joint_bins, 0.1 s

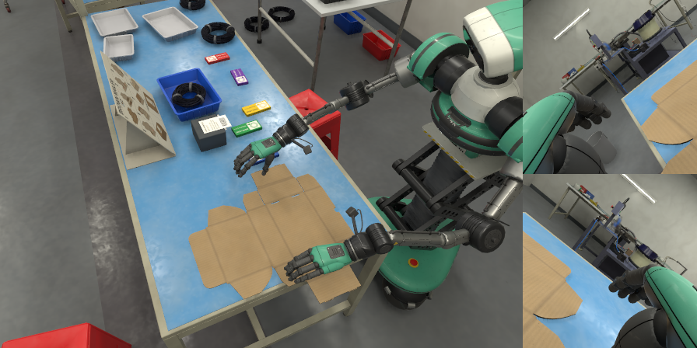R joints 55 26 -36 74 20 -39 25, 755 -183 859, 47 7 -88, 87 12 48, 94, tips 15 -8 124, 21 101 125, 4 101 125, -12 102 122, -28 101 104. L joints 50 21 -22 74 23 -40 9, 757 204 862, 48 -8 -87, -86 13 -49, 93, tips 15 7 124, 21 -101 125, 4 -101 125, -12 -102 122, -28 -101 104. Torso joints 199. Base. Camera 1055 564 1794, -26 -59 -76, -92 39 1

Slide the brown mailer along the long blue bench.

128 121 130 112 119 145 130 249 128 128 128 128 128 128 128 128 128 128 128 128 128 128 128 131 124 125 112 130 146 123 248 128 128 128 128 128 128 128 128 128 128 128 128 128 128 128 128 128 128 128
